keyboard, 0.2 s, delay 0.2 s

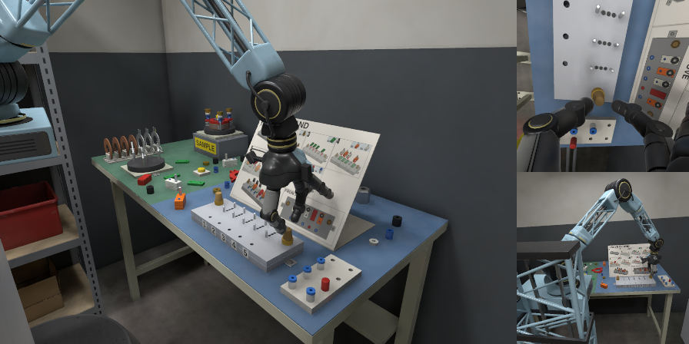R 67 350 639, 10 99 11, 68 -15 72, 27, tips 0 -26 176, 30 125 157, 0 24 178, -30 125 157. Base. Camera 443, 0 35 94, 100 0 0

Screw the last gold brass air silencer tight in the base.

> f2 q23
